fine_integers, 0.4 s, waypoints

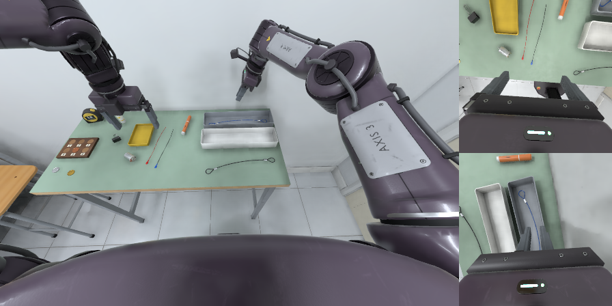R 712 -63 948, 4 37 -93, 99 -13 -1, 18. L 485 281 1012, 0 0 -100, 0 -100 0, 110. Camera 128 -1 1363, 56 -2 -83, -3 -100 0
71241,-6344,94758,-21430,-18864,-4121,1825,48525,28076,101165,31405,-4,-32,11000

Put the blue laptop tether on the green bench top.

71202,-6318,91181,-21427,-18871,-4117,1825,48590,28078,97535,31414,0,-14,11000
